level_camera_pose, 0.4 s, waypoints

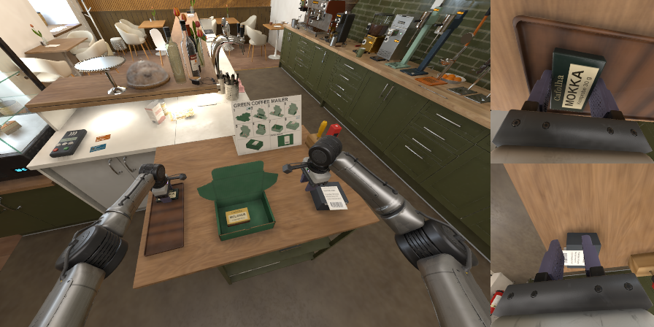R 239 515 352, 0 100 0, -24 0 97, 30. L -378 699 415, 0 100 0, 20 0 -98, 56. Base. Head -4 49. Camera 1619, 0 75 66, 100 0 0
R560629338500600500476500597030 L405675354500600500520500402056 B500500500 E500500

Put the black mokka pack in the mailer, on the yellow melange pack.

L405671354500600500520500402045
